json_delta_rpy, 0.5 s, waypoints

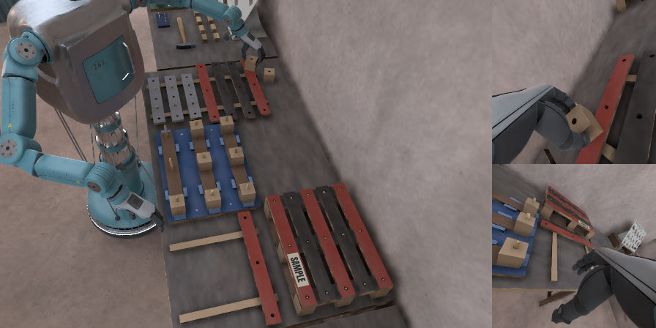R 580 -360 147, 0 0 -100, 98 20 0, 82, tips 15 -2 125, 21 95 126, 4 95 126. L 396 573 112, 0 1 -100, -95 -30 0, 45, tips 15 -15 124, 22 -75 126, 4 -75 126. Base. Camera 1136 -761 1245, -30 55 -78, 85 53 5

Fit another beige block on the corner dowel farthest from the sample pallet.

{"right": {"grip": 0.86, "thumb": {"thumb_x": 0.1, "thumb_y": 0.1, "thumb_z": 0.0}, "index": {"index_x": 0.0, "index_y": 0.2, "index_z": 0.0}, "middle": {"middle_x": 0.0, "middle_y": 0.2, "middle_z": 0.0}}, "left": {"position": {"x": -15.8, "y": -131.3, "z": 13.7}, "rotation": {"roll": -0.3, "pitch": 0.0, "yaw": -15.0}, "grip": 0.31, "thumb": {"thumb_x": 1.0, "thumb_y": -18.5, "thumb_z": -3.0}, "index": {"index_x": -0.7, "index_y": 11.5, "index_z": -2.0}, "middle": {"middle_x": 0.0, "middle_y": 6.3, "middle_z": -1.3}}, "base": {"forward": 0.1, "left": -0.1, "turn_left": 0.0}}
